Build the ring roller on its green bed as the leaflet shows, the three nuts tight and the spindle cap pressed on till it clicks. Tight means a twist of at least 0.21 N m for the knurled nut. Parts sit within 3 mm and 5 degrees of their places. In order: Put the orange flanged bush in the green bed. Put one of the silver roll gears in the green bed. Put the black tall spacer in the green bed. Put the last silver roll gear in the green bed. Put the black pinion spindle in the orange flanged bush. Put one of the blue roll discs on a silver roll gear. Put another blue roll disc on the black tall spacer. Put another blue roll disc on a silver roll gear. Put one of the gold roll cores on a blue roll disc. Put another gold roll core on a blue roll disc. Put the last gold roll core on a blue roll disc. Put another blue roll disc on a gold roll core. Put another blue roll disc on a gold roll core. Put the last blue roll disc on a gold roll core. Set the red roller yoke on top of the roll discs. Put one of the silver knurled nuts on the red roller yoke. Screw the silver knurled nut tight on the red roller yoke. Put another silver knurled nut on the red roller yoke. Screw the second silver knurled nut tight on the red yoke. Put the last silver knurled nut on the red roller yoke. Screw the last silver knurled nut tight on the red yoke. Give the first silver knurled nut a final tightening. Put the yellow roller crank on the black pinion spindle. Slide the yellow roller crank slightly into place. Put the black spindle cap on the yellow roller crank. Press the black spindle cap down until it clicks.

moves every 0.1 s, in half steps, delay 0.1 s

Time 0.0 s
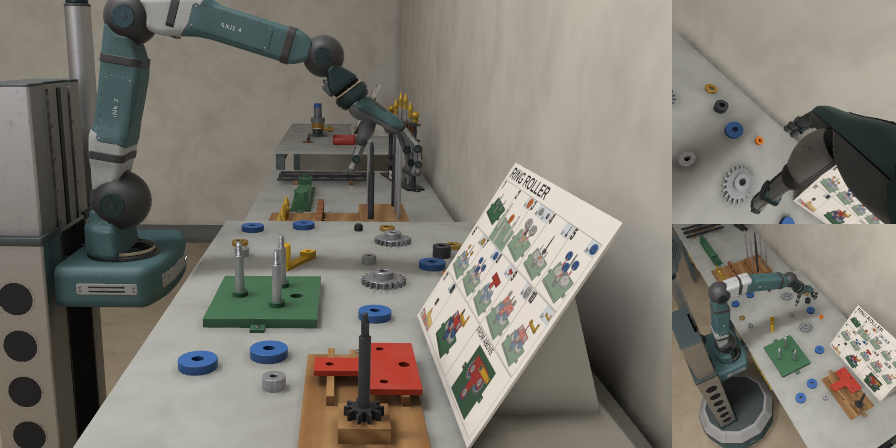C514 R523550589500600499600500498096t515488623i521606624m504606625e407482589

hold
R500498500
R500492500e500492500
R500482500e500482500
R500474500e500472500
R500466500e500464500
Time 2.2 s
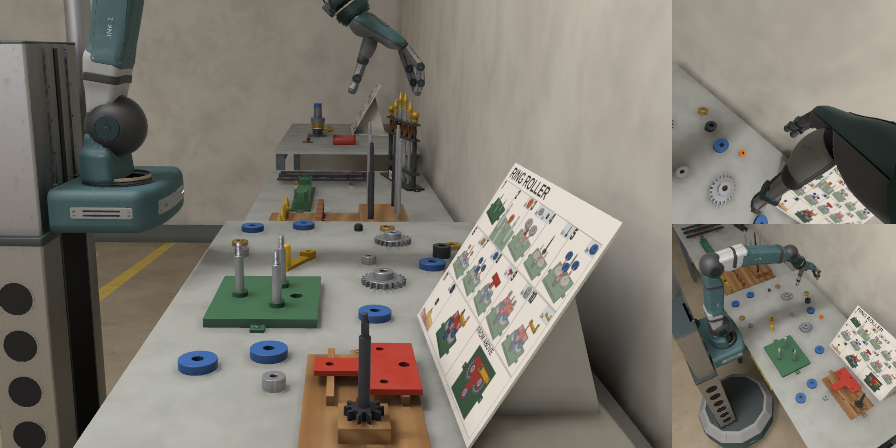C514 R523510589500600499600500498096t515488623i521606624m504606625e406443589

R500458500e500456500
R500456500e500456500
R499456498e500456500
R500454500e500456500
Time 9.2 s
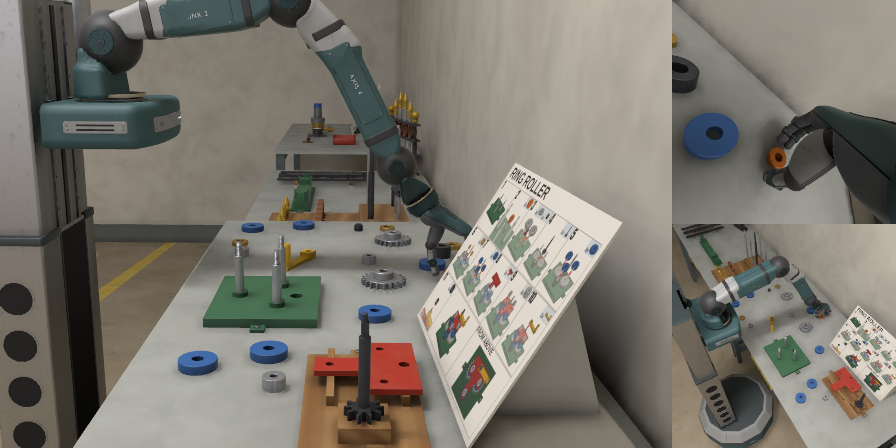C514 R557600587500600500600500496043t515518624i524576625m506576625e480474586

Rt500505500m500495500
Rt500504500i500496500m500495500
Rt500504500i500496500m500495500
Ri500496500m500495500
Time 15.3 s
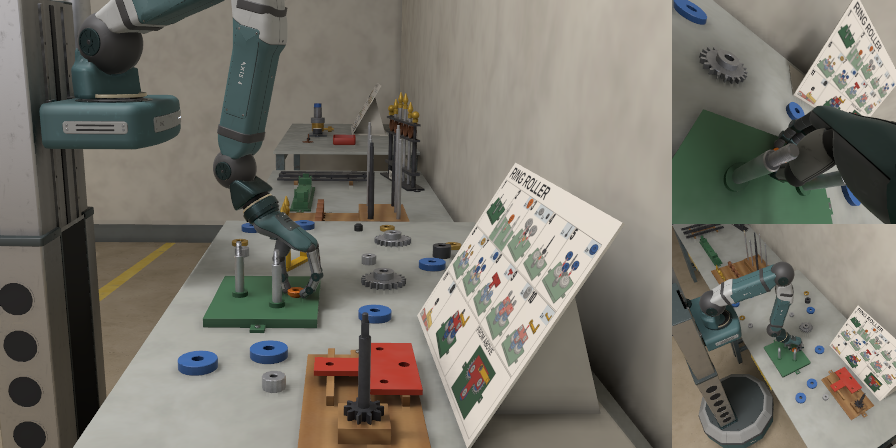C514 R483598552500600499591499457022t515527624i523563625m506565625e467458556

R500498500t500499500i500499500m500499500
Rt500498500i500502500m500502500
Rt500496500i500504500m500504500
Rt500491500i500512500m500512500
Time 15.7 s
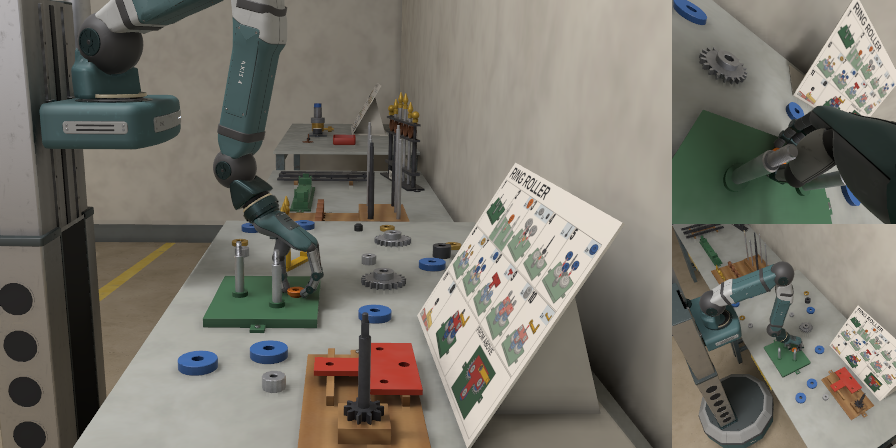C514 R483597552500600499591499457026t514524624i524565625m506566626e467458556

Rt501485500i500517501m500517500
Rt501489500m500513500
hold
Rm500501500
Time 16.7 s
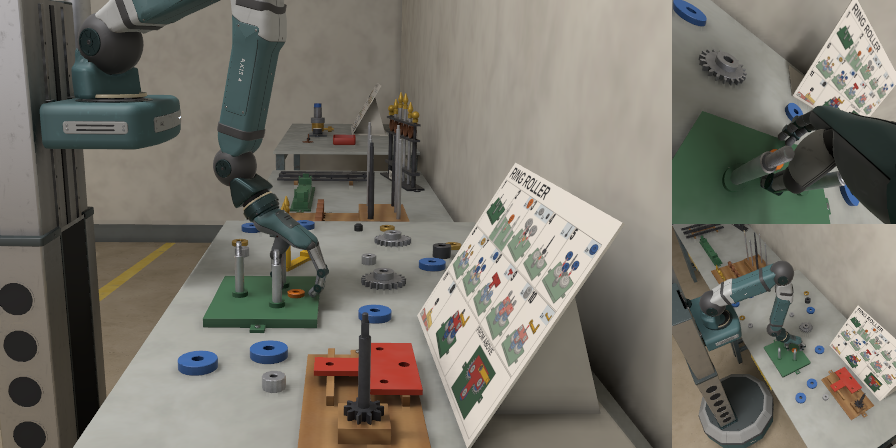C514 R484596552500600499591499457056t515511624i524582626m506582626e466457556

R500414500
R502402503500498500500
R502394508
R513412530500490500500
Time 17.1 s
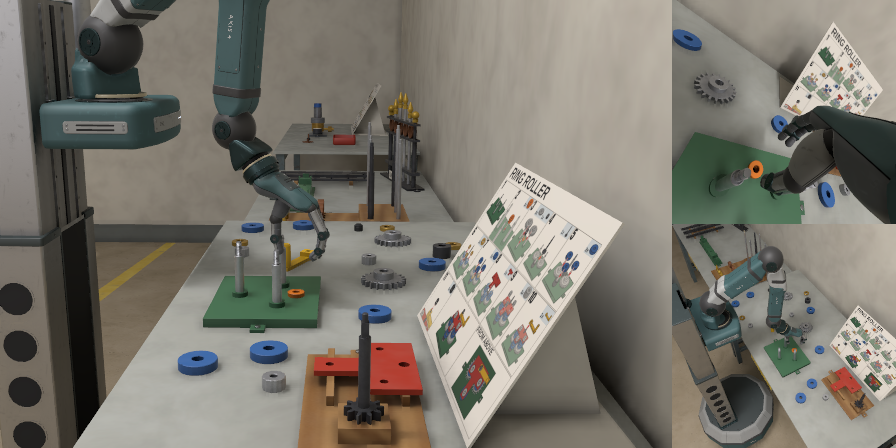C514 R484578552500600499591499458056t515511624i524582626m506582626e457440561

R530450566500478500500
R545488592501470502500
R551510602501468502500
R550518605500468500500
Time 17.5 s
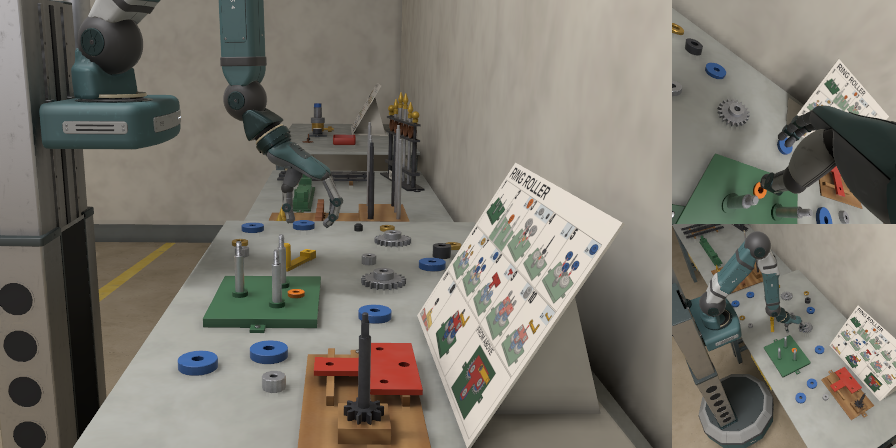C514 R490569566500600499596500472056t515511624i524582626m506582626e450428572

R548520606502468499500
R549522608502470499500
R549522608502470499500
R549522608502472499500
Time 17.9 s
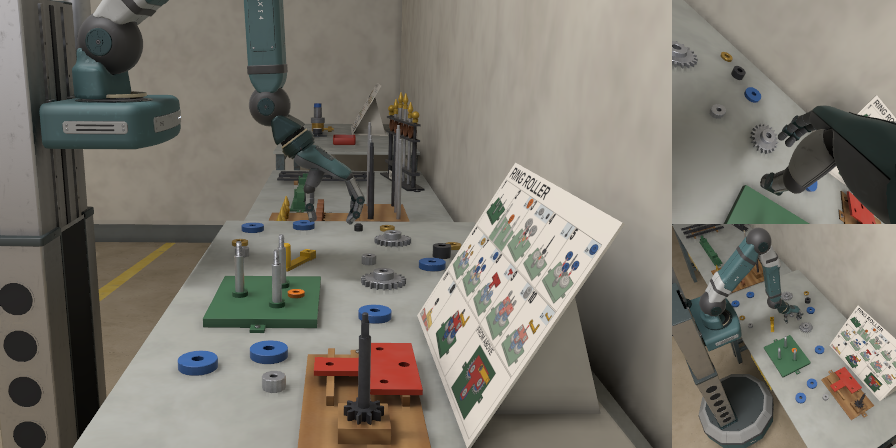C514 R500573586500600499600500494056t515511624i524582626m506582626e457432584

R548522606502474499500
R547522607502474499500
R547522607500476500500
R547522607500478500500
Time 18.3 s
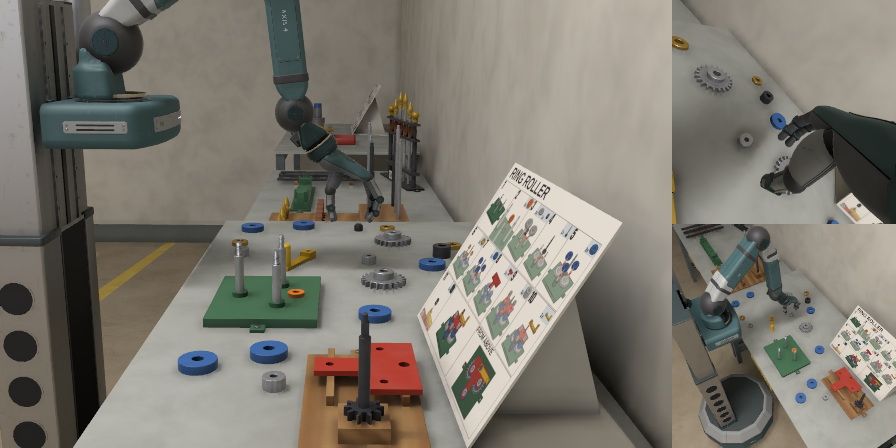C514 R510577607501600499599500513056t515511624i524582626m506582626e461438596

R547522607502480499500
R547520604502480499500
R547520604500482500500
R546520603500482500500
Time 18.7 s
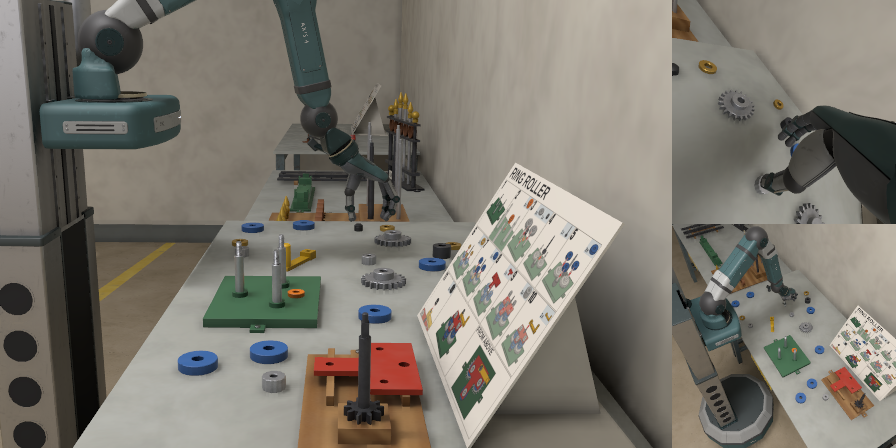C514 R520581628500600499596500528056t515511624i524582626m506582626e465444607

R545520604502484499500
R544518599502486499500
R539518591502488499500
R533514576502490499500
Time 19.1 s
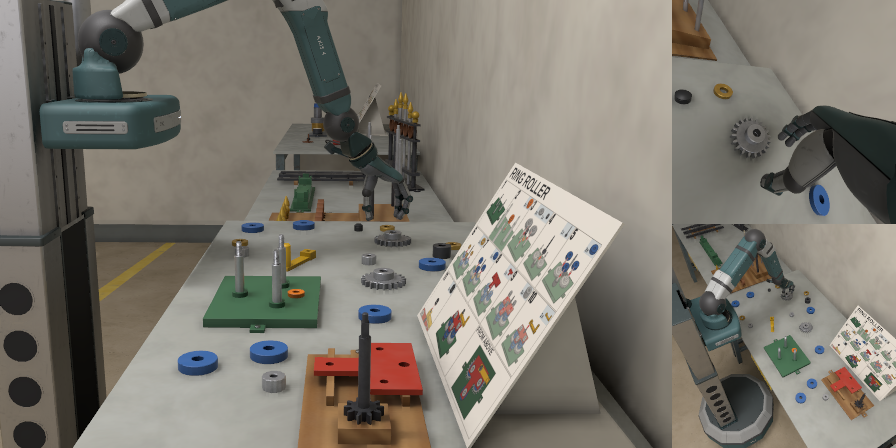C514 R529585648500600500592500538056t515511624i524582626m506582626e467453618

R526512561502492499500
R517508541500494500500
hold
R500500504
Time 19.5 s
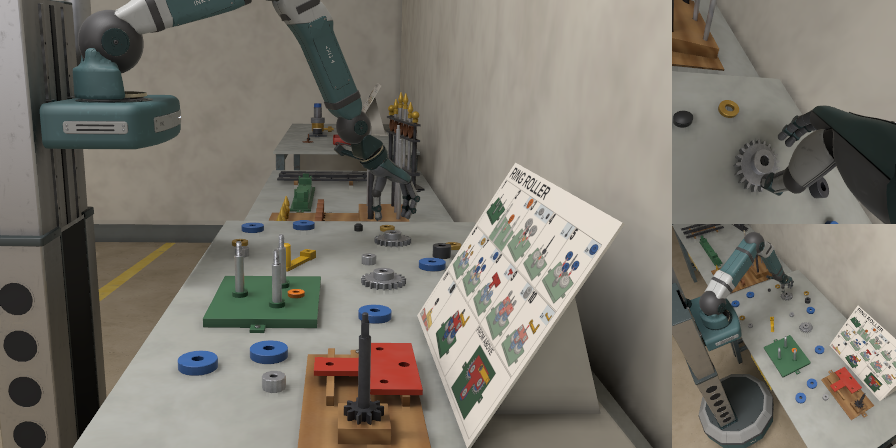C514 R534588659499600500590501543056t515511624i524582626m506582626e468460624

R500498500
hold
R501508502
R504524502
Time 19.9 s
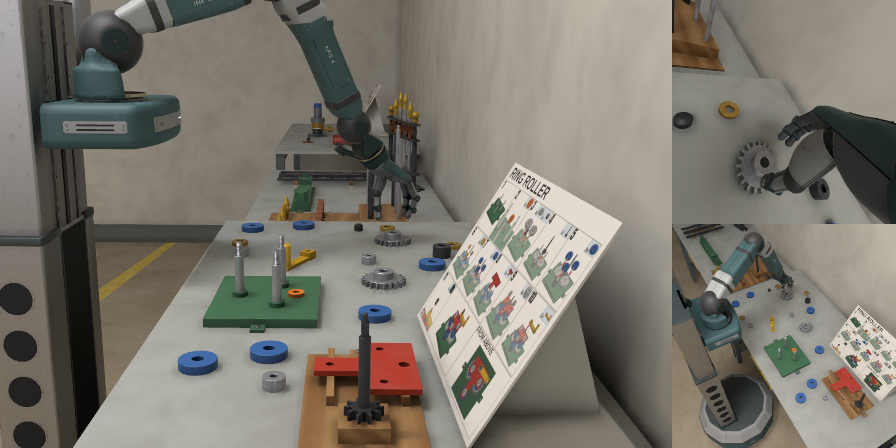C514 R534588659500600500590500543056t515511624i524582626m506582626e468460624

R504536502
R503542501
R502536499
R500528500
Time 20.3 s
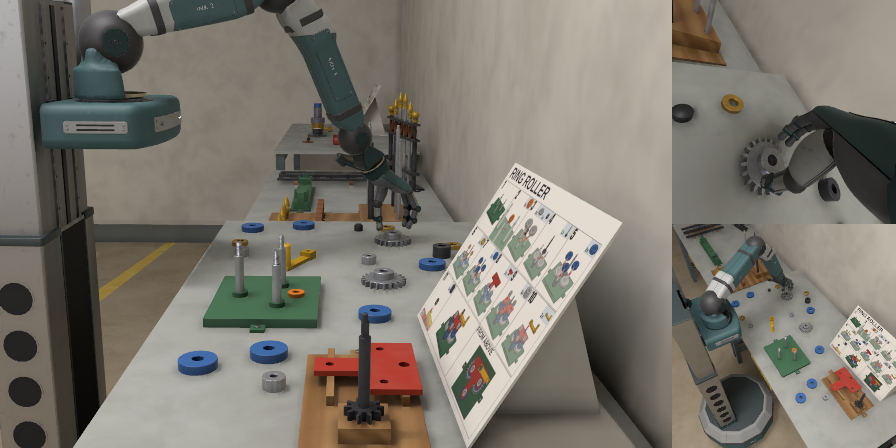C514 R534595660499600500590501543056t515511624i524582626m506582626e470465625

R500518500
hold
hold
hold
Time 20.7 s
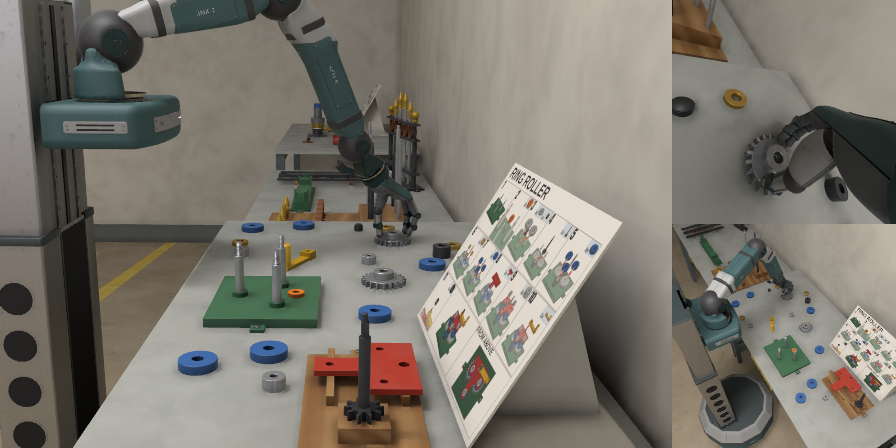C514 R535598660500600500590500543056t515511624i524582626m506582626e471469625

Rt500506500i500496500m500495500
hold
Ri500495500m500495500
Rt500504500i500495500m500495500
Rt500504500i500494500m500495500
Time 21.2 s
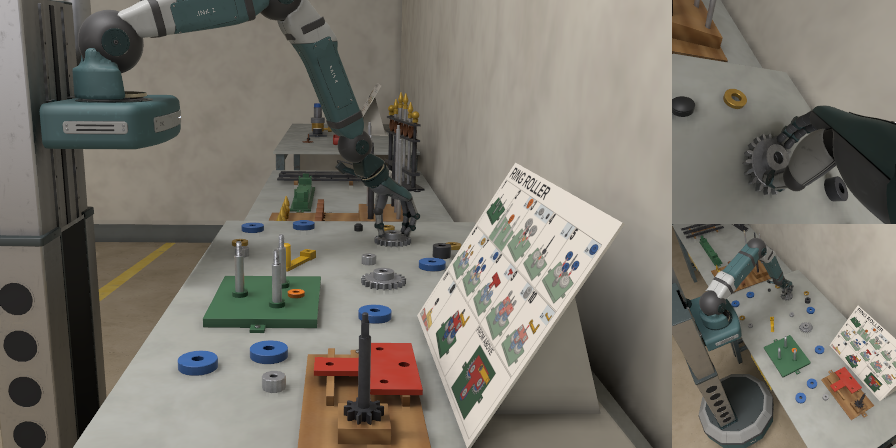C514 R534598660500600500590500543045t515517624i524577626m506576626e471469625

Rt500504500i500494500m500495500
Rt500504500i500493500m500494500
Rt500499500i500493500m500495500
Ri500493500m500494500
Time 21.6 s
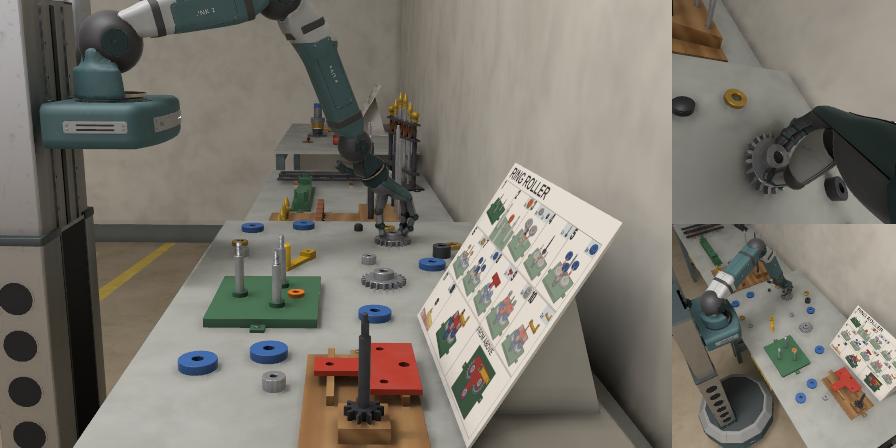C514 R534598660500600500590500543036t515519625i524570626m506570626e471469625

Rt500505499i500497499m500498499
Rt501517497i499494498m500495498
Rt502527493i499490496m500491496
R498486497t502528492i498488496m500489495
